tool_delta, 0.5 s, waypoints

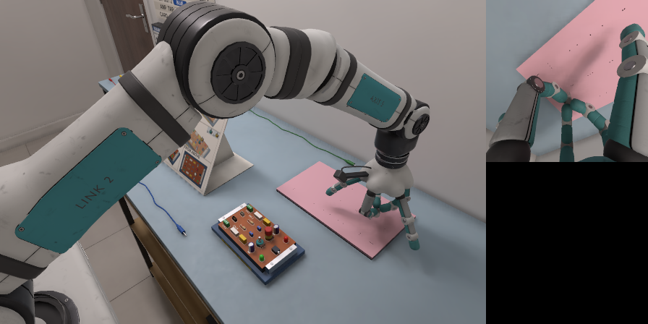R 271 555 503, 0 100 0, 78 0 62, 11, tips 0 -13 132, 107 -35 134, 8 11 133, -8 11 132, -107 -34 134. Base. Camera 1403, -4 61 79, 100 7 0

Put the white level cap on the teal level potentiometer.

R517465461500500500498t500501499i499500501m499499499r500499499l500500500 B500500500
